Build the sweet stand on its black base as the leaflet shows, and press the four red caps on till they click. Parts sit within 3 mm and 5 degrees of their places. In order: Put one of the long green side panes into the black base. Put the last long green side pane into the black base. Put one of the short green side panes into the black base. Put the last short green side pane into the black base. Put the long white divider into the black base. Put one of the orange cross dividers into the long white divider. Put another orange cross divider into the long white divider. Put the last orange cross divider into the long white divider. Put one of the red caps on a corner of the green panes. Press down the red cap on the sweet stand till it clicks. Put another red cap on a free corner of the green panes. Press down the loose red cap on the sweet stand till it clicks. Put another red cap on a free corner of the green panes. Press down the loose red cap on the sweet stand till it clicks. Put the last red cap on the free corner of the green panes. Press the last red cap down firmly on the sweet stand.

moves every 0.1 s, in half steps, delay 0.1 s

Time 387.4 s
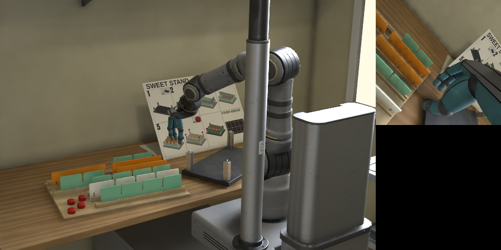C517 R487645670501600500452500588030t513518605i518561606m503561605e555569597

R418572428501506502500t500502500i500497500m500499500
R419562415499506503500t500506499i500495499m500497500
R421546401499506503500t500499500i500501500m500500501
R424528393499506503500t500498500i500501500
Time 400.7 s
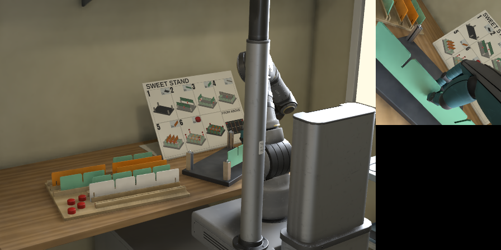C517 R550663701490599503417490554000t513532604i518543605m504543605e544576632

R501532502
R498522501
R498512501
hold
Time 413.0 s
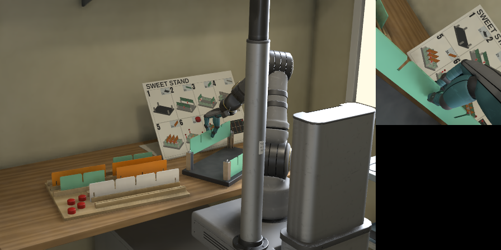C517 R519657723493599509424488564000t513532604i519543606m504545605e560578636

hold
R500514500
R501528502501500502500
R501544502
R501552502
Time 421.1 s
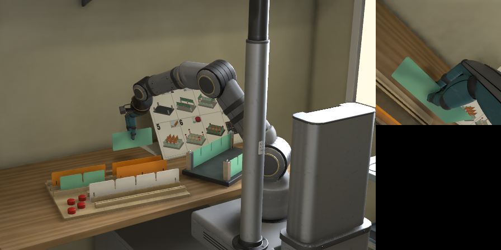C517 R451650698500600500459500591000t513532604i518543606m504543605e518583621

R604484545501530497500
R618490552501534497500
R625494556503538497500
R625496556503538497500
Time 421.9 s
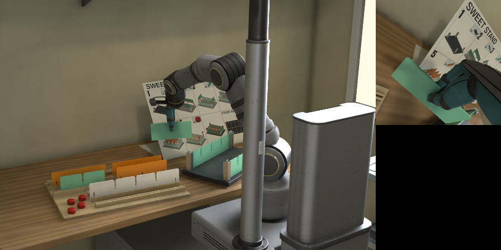C517 R486647712502600502493498600000t513532604i518543606m504543605e526577620

R626500557503538497500
R626500557502538495500
R628500557500536496500
R627498555500536496500
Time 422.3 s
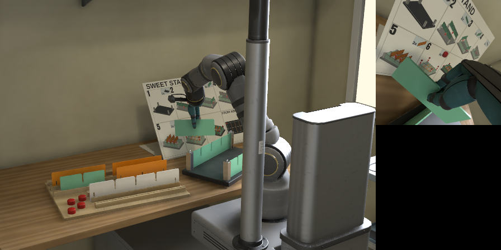C517 R507647721505600503515497599000t513532604i518543606m504543605e526578622

R625498556503538497500
R625500556503538497500
R625500556502538495500
R626502557500538496500
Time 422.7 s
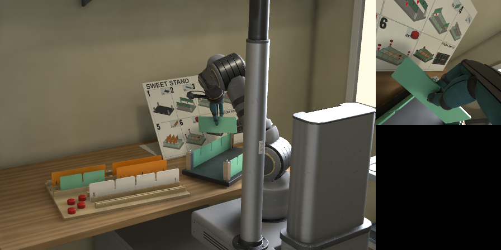C517 R528647730507600502535496594000t513532604i517543606m504543605e527580628

R623506555500536496500
R605510547501530497500
R582512535501524497500
R551508522
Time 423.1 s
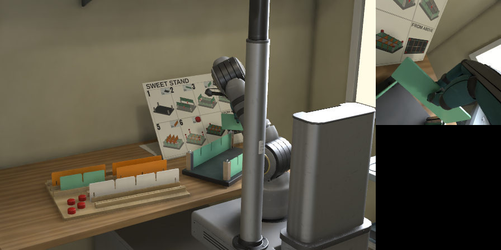C517 R548648738509600500553495585000t513532604i518543606m504543605e528585638

hold
hold
hold
hold
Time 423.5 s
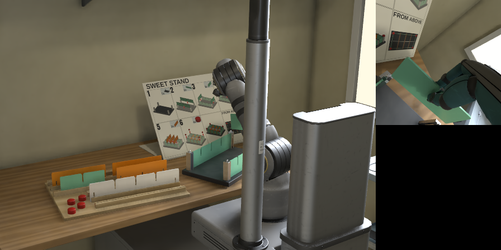C517 R554649741510600500558494581000t513532604i518543606m504543605e529587641

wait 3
R498500501
hold
hold
R501504497
R500508496
R503514497
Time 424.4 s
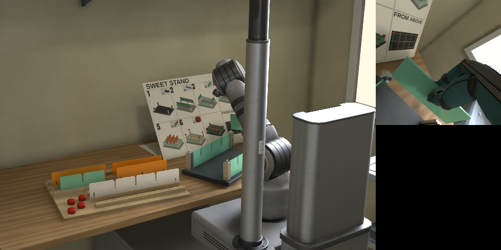C517 R554650740510599500558494581000t513532604i517543606m504543605e528587641

R503520497
R502522499500502500500
R500520500
R499516503
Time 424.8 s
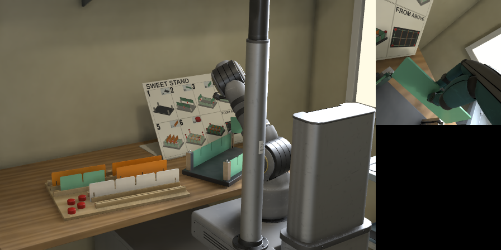C517 R554653740510599500558494581000t513532604i518543606m504543605e528588641

R499512503503500501500
R500512500504500505500
R501512497506500508500
R503514497507500512500
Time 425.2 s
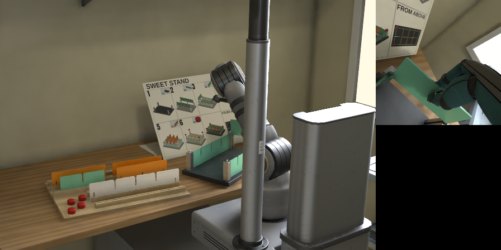C517 R554655740509600501559494581000t513532604i517543606m504543605e527588642

R506514498509500511500
hold
R502506499504500505500
hold
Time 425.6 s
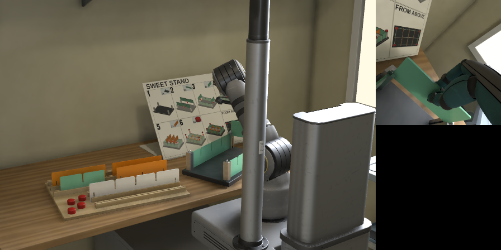C517 R554657740504600506559493580000t513532604i517543606m504543605e528587641

Rt503510497i499491496m500498499
hold
hold
R501518502499500503500
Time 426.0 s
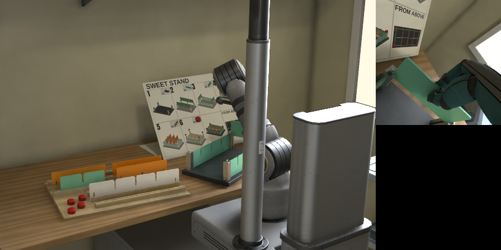C517 R554657740503600506559493580000t513532604i517542605m504543605e529587641

R501534502497500503500
R501550502
R501556502
R500552500
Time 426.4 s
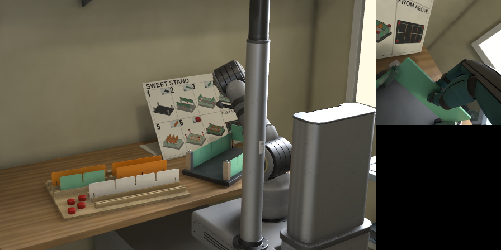C517 R555662740501600505559495580000t513532604i517542605m504544605e529588642

R500544500
R500530500
R500522500
hold
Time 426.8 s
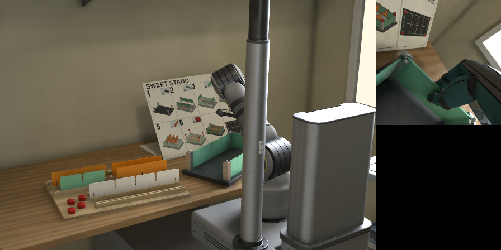C517 R555669740501600505559495580000t513532604i517542605m504544605e527590645

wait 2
R500504500t502508497i500494497
Rt501503499i500498499m500499500
Rt500499500i500501500m500501500
Rt500498500
R501500502t500498500i500502500m500502500
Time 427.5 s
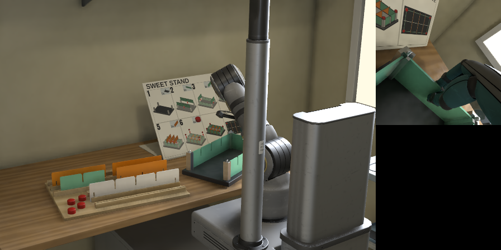C517 R555670740501600505559495580000t513531604i517544605m504544606e527591645

R501490502t500497500i500502500m500503500
R501472502t500495500i499507500m500507500
R497452499500498500500t500489500i500513500m500511500
R485434491500496500500t500491500i500512500m500511500
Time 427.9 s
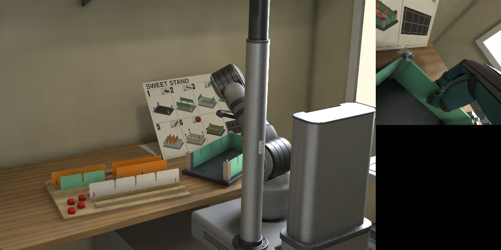C517 R555669740501600505559495580006t513528604i517547605m504548605e527591645

R467424479500492500500t500495500i501508500
R435434460500486500500
R408452441498480501500
R388470430498476501500
